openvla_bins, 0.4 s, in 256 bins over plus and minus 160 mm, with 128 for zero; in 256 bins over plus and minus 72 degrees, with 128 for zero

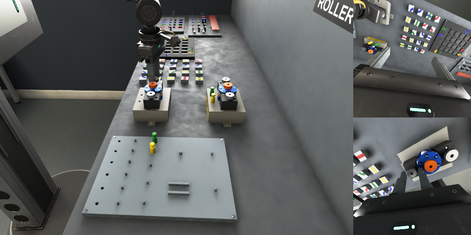R -75 -139 763, 2 79 62, -28 59 -75, 31. L -11 -447 761, 1 79 62, -3 -62 79, 110. Base. Camera 449, -2 -79 -62

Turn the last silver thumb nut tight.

128 128 128 126 57 72 73 128 128 128 128 128 128 255 128 128 128
